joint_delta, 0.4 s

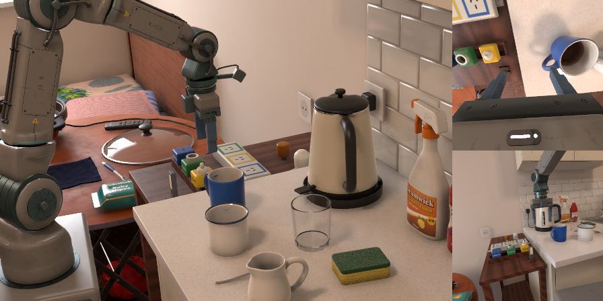R joints -32 12 -13 110 3 59 15, 462 157 168, 0 0 -100, 6 -100 0, 79. Torso joints 506. Camera 166 -1399 814, 20 90 -39, 97 -24 -7

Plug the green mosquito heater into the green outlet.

R428578538448509473589485
